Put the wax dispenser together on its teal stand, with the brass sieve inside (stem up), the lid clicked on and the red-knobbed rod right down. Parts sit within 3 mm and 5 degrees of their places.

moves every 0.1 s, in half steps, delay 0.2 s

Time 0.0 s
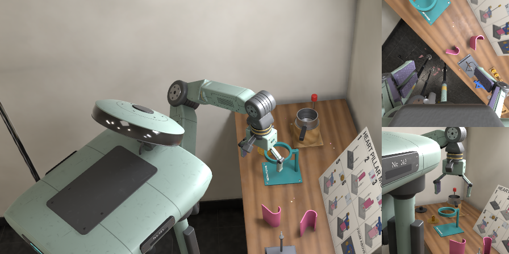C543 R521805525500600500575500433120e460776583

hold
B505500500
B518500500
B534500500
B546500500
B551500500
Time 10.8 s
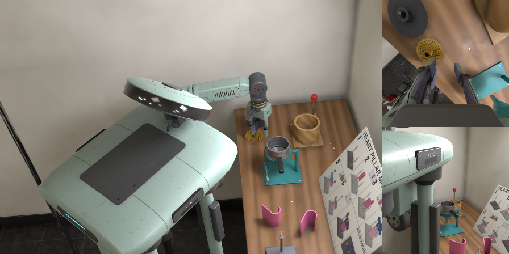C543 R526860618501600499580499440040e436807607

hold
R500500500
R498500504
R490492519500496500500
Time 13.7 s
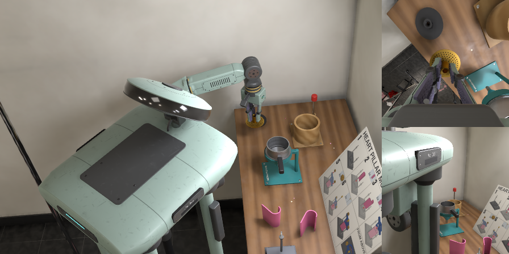C543 R522843623501600500583499444017e435799605

R529444419
R533454411
R535466407
R535480404e539462497
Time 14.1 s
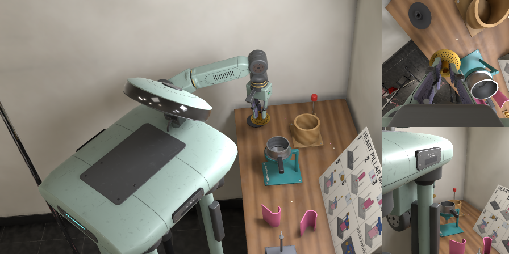C543 R528828608500600500583500444017e440789604

R534492405e540464495
R532504409
R529516419e547496510
R521524444e545522520
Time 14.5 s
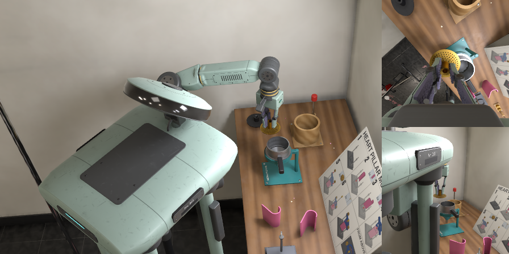C543 R535822586500600500583500444017e448780603

R511528476e525528518
R504520492e510518510
hold
hold
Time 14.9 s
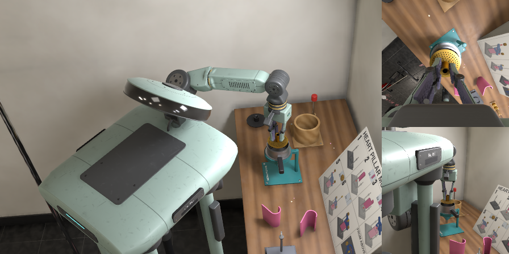C543 R540827574500600500583500444017e456782606

hold
R500518500
R500536500
R500546500
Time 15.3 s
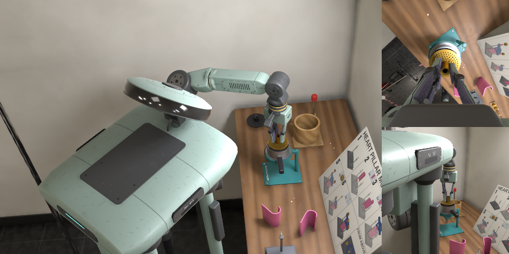C543 R540828574500600500583499444017e457783607

R500548500
R500540500
R500528500
R500514500
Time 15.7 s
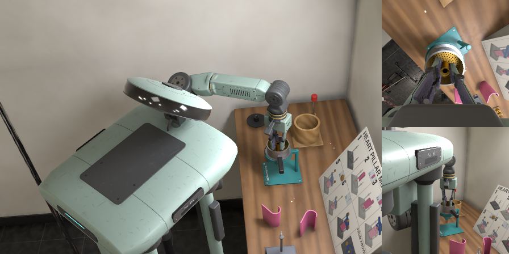C543 R540838574500600500583500444017e456787608

hold
hold
R500500500500500500510
R500500500500500500509
hold
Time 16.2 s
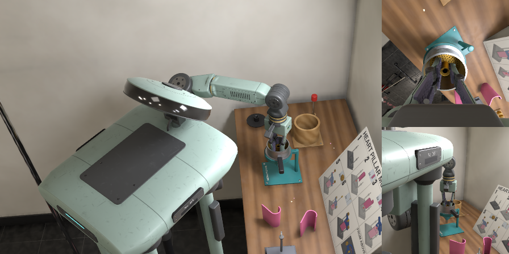C543 R540841574500600500583499444017e456789609

hold
R500486500
R500458500
R498438507500500500517
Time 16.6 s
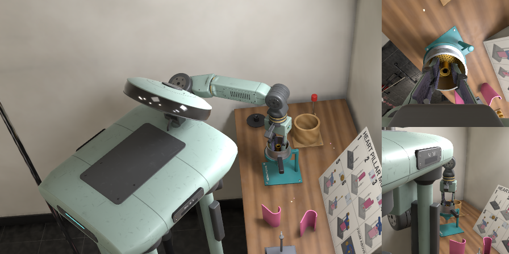C543 R540841574500600500583499444026e456789609

R497436515
R493450539
R487474573e472504494
R482500592
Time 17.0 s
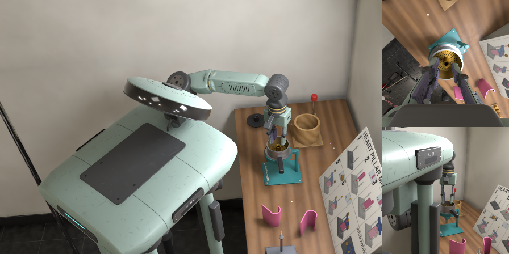C543 R539829575501600500583499444033e456785607

R482518598
R482530600
R482536598
R483542596e476512496
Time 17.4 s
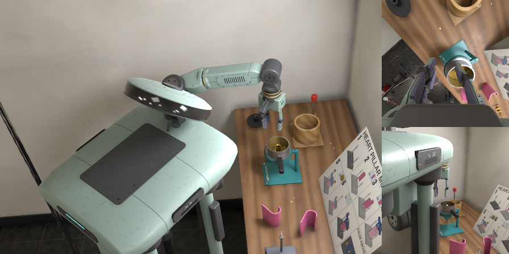C543 R536827594501600499583499444043e449789607

R484546594e477494491
R484548591
R485552592
R485556590503500500500
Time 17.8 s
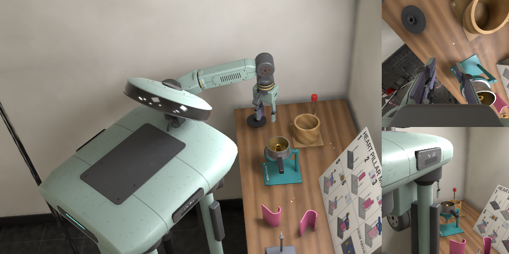C543 R533835612500600499583499444043e444793607

R484560588
R486562581
R487566578
R489564571
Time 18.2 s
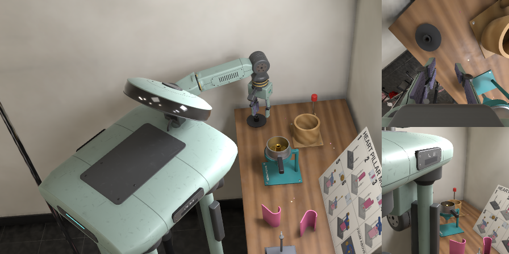C543 R529848634500600499583499444043e443800609

R492550553
R495534532
R499516514
hold
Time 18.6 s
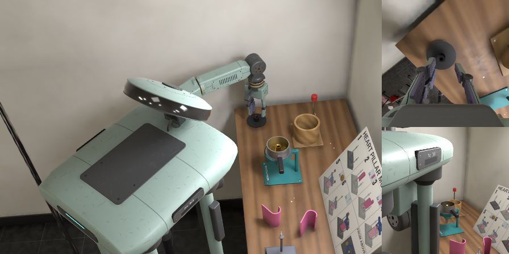C543 R526861649500600499583499444043e445807611

hold
hold
R497514500
R494528499
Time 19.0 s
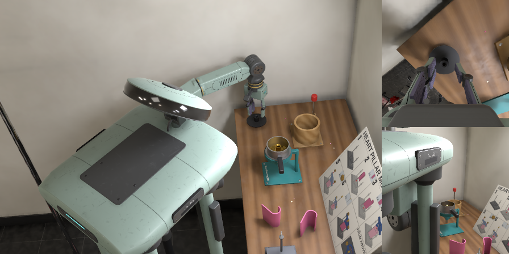C543 R526863651500600500583500444043e445808611

R496536501
R498536501500500500471
R500524500
R499510498
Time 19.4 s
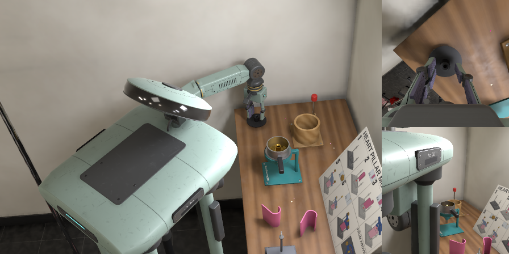C543 R525868651500600500583500444043e444810611

R499502498
hold
hold
hold
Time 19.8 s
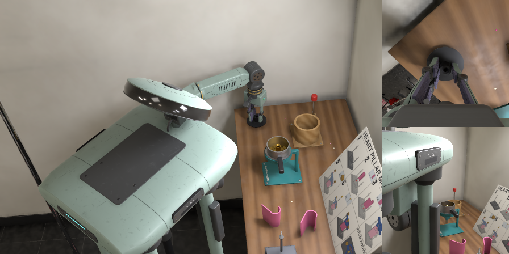C543 R525871651500600500583500444023e444812611

hold
R500500500500500500492
hold
hold
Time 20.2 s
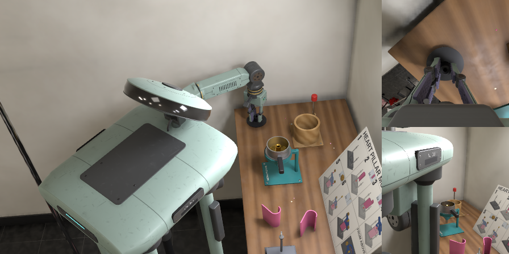C543 R525871651500600500583500444021e444812611

R502472496
R502444490
R506424472
R509418451
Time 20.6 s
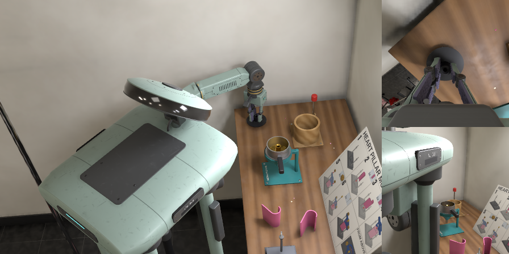C543 R525869651500600500583500444021e444811611

R512422436
R514426426
R516434422
R517440419
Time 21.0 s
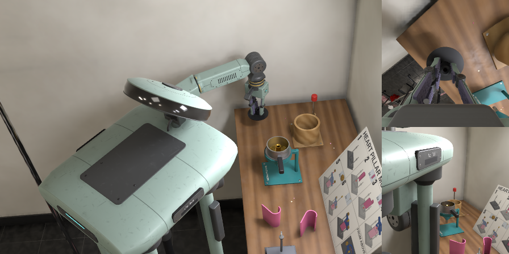C543 R527852641500600501583500444021e443802609

R516444415
R516446412
R517450411
R519454407
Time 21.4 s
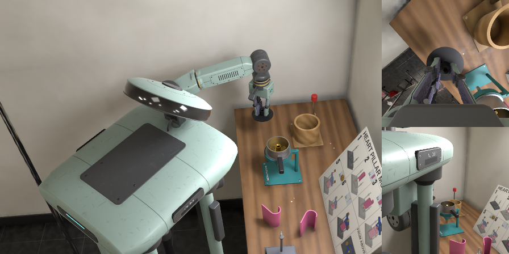C543 R530838623500600501583500444021e443794607

R519458407
R519462404
R519468404e524462491
R520474401e528460490
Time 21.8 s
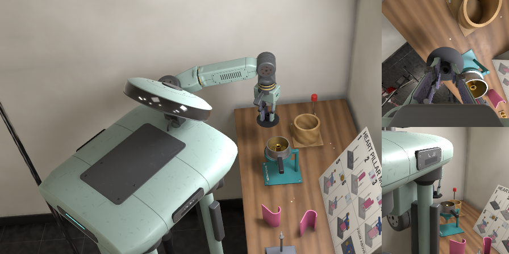C543 R534828603500600501583500444021e446786605

R521486405e533474496
R517502414e543508514
R513522443e535526521
R507536474
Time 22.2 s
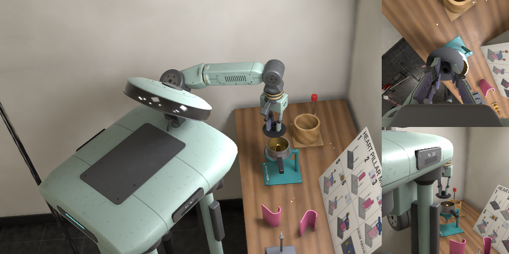C543 R538822582500600501583501444021e452778603

R502526493
R502508499
R500500500
R500500500
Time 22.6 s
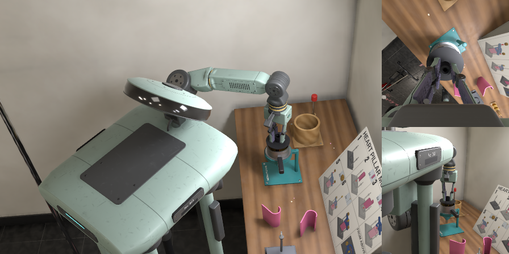C543 R539827574500600500583500444021e457782606

hold
R500506500
R500512500
R500518500
R500522500
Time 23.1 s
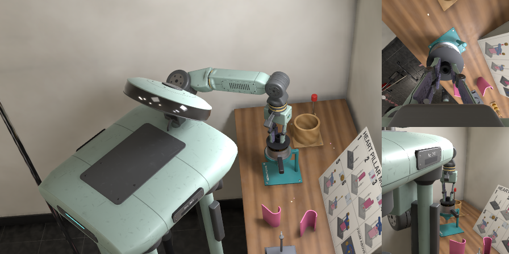C543 R539828574500600500583500444021e456783606

R500530500
R500534500
R500536500
R500532500
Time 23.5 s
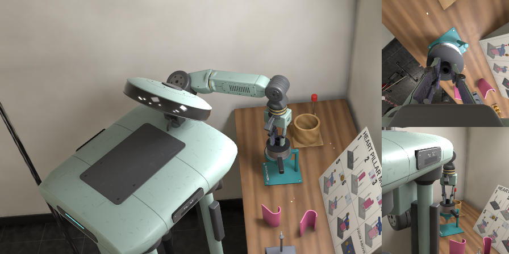C543 R539831574500600500583500444021e456784607

R500516500
R500500500
R500494500
R500488500
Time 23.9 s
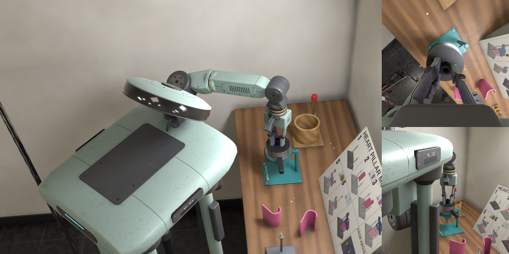C543 R539832574500600501583500444021e457784607

hold
hold
hold
R500504500
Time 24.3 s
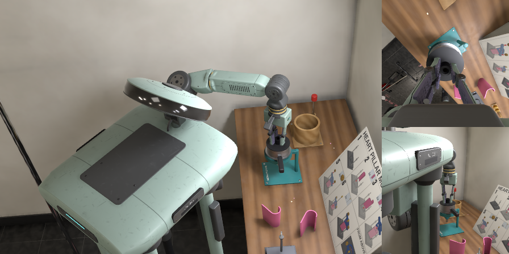C543 R539831574500600500583500444021e456784607

R500508500500500500510
R500506500500500500509
hold
hold
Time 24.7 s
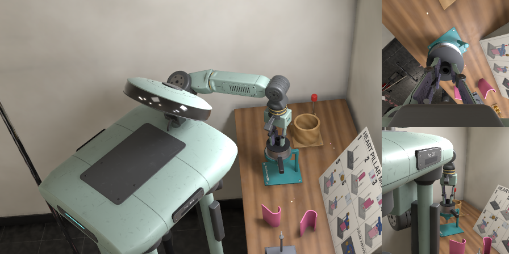C543 R539832574500600500583500444022e456784607

R500496500
R500476500
R501454502500500500514
R510452515e506478492
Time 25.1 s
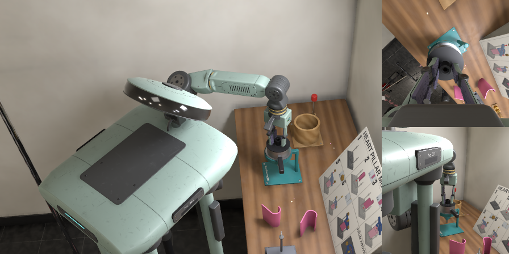C543 R539831574500600500583500444030e456784607

R524460535e513482494
R540474558
R554488575
R560498585
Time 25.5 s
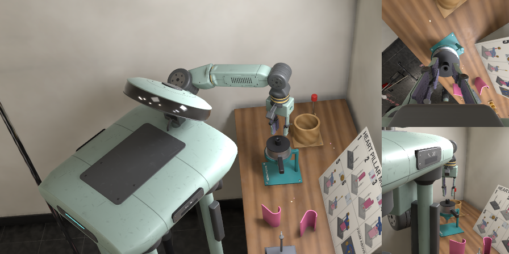C543 R543821579500600500583500444030e458780606

R559506588
R559510588
R560512585
R558514584
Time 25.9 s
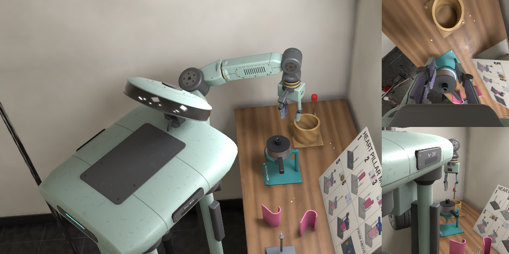C543 R556821597500600499583500444044e468783608

R558516584
R559518584
R558520584
R560522585
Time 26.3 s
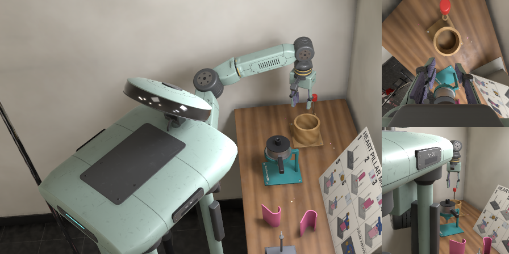C543 R569824616500600499583500444044e480786609

R557522582
R549520569
R536516550
R520510528
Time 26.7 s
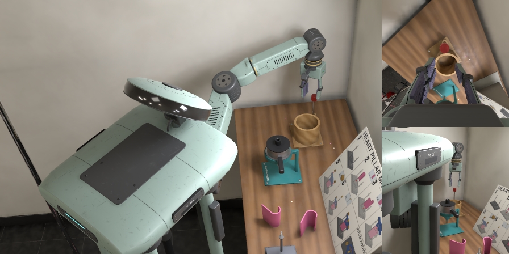C543 R581828633500600499583500444044e497790607

hold
hold
hold
R500514503
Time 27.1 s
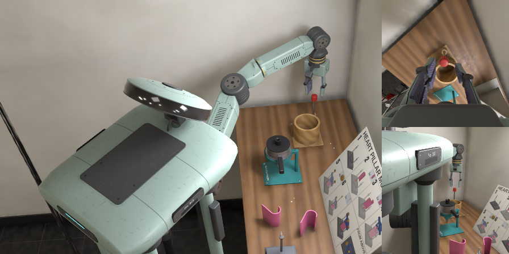C543 R585829638500600500583500444044e504792604

R499528506
R498536504
R498536501500500500470
R500524500
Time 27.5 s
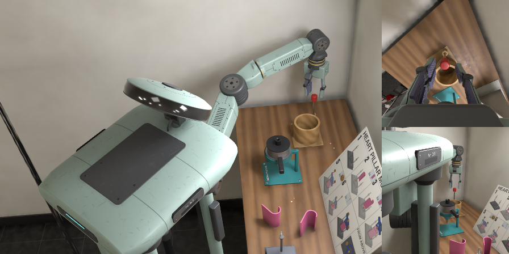C543 R584833639500600500583500444044e503793605

R500510500
R500502500
hold
hold
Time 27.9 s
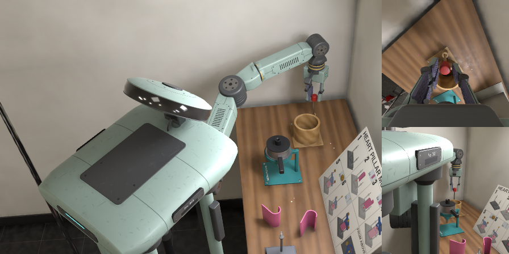C543 R584838639500600500583500444031e502796606

hold
hold
R500472500
R500442500
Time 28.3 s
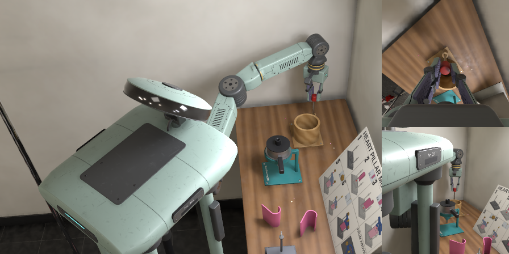C543 R584838639500600500583500444022e502796606

R497418497
R496406493
R486402480
R475408463
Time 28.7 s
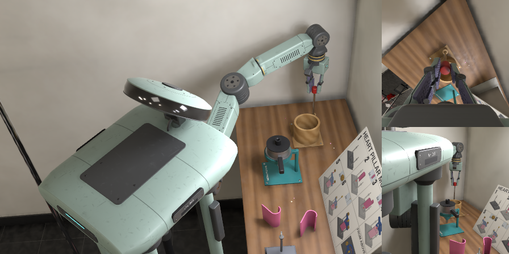C543 R584827639500600500583500444022e504791604

R465418451
R459430441
R454440434
R452448428e443464497
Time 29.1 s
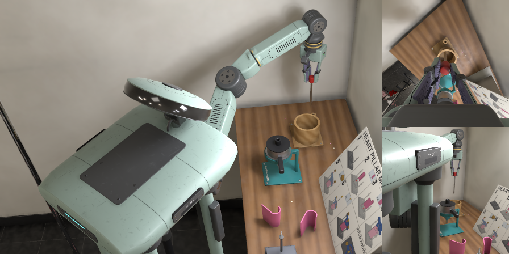C543 R578805630500600501583500444022e501780601

R449454425
R447458422
R447464422
R445468421
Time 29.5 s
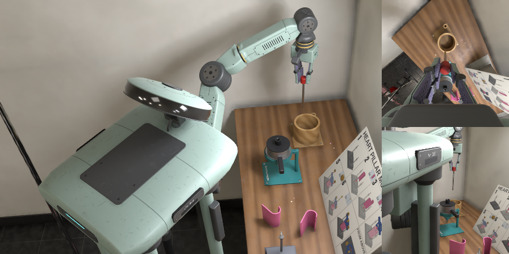C543 R567794614501600501583500444022e488773601

R444472419
R443476418
R444482416e449482488
R444488416
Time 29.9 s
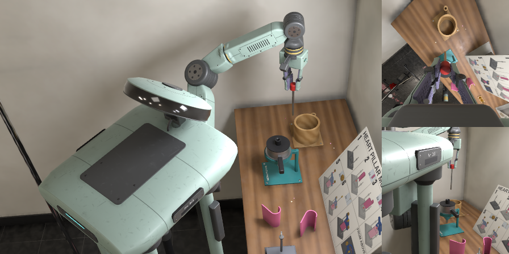C543 R556788599501600501583500444022e476768599

R445496421
R450508427
R469522453
R483530476
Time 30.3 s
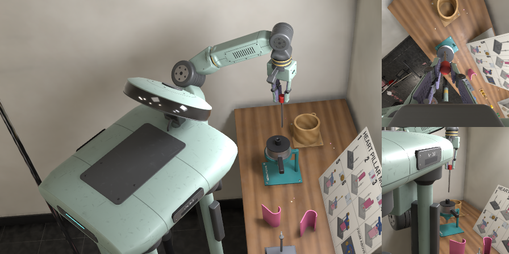C543 R543785579501600501583500444022e465765597

R494520492
R499506498
hold
hold
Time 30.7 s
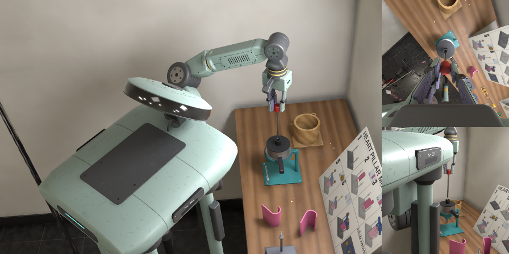C543 R539790574500600500583500444022e461766598

R501506502
R501514502
R502526499
R502540499e489512506
R500554500
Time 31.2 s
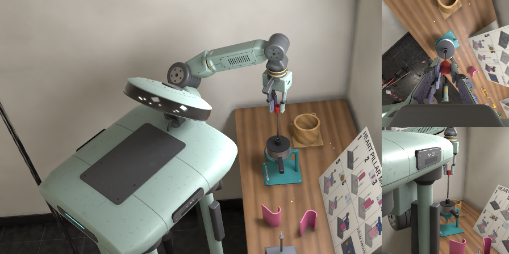C543 R539791574500600500582500443022e461767598

R498564501
R500568500
R500568500
R500568500e489524512
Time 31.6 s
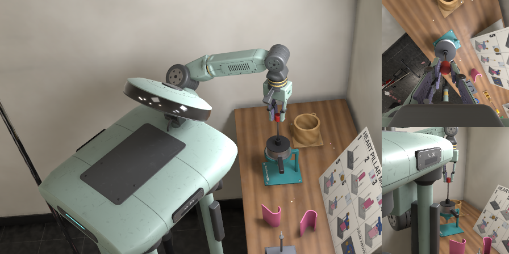C543 R539803574500600500583500444022e458771601

R500566500
R500558500
R500550500
R500532500
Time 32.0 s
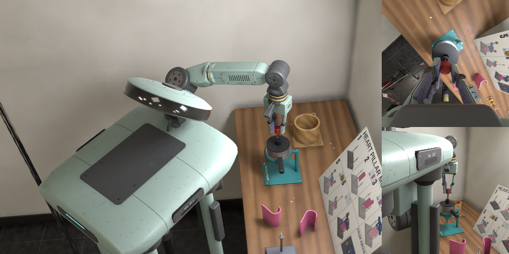C543 R540818574500600500583500444022e457777604

R500512500
R500504500
hold
hold
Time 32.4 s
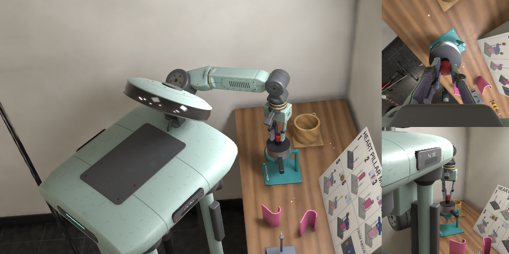C543 R540825574500600500583500444022e456781605

R500500500500500500510
R500500500500500500508
hold
hold
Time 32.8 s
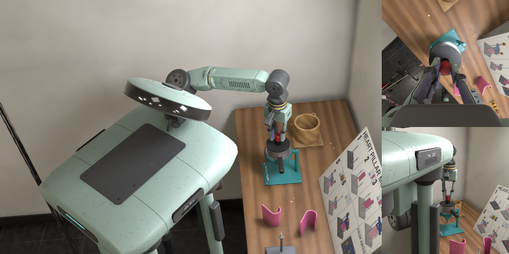C543 R540825574500600500583500444023e456781605

R500486500
R500462500
R495442491500500500540
R484432477e495466481
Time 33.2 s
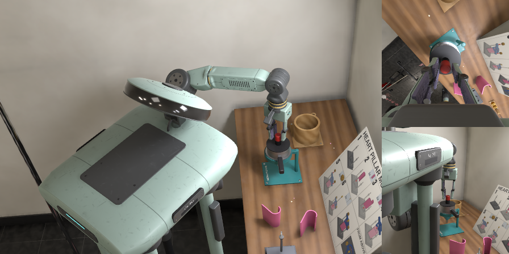C543 R540823574500600500583500444030e456780605

R477438469
R479452468
R485470476
R491488489
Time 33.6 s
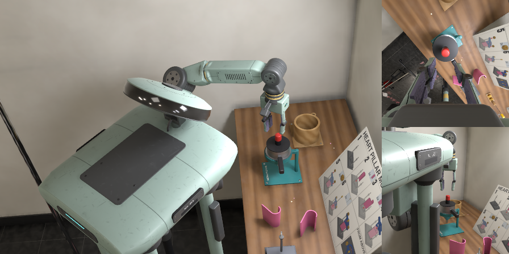C543 R536809569500600500583500444047e455774602

hold
hold
hold
hold
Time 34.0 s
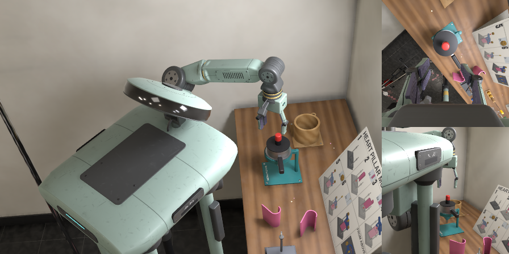C543 R534807567500600500583500444070e455772601

hold
hold
hold
hold
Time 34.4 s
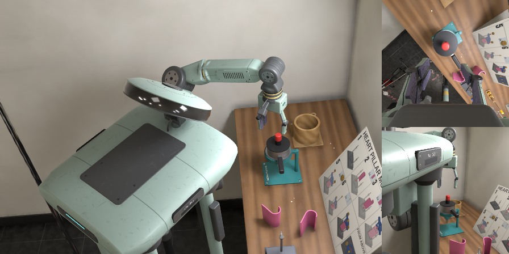C543 R534807567500600500583500444070e455772601

hold
hold
